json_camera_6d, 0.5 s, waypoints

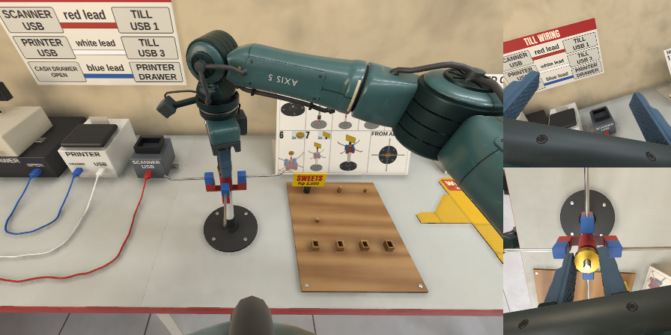R -55 -3 490, 0 75 67, -27 -64 72, 27. L -362 -114 267, 18 -60 78, 88 45 15, 110. Base. Head 0 42. Camera 540, 0 -74 -67
{"right": {"position": [-0.055, -0.003, 0.490], "rotation": [-0.963, 0.178, -0.203, -0.270, -0.642, 0.717], "gripper": 0.027}, "left": {"position": [-0.362, -0.114, 0.267], "rotation": [0.440, -0.657, -0.612, 0.880, 0.451, 0.149], "gripper": 0.110}, "base": [0.000, 0.000, 0.000], "head": [0.001, 0.733]}

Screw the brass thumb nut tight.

{"right": {"position": [-0.055, -0.003, 0.489], "rotation": [-0.713, -0.462, 0.528, 0.701, -0.472, 0.534], "gripper": 0.000}, "left": {"position": [-0.362, -0.113, 0.267], "rotation": [0.440, -0.656, -0.613, 0.880, 0.451, 0.149], "gripper": 0.110}, "base": [0.000, 0.000, 0.000], "head": [0.003, 0.731]}
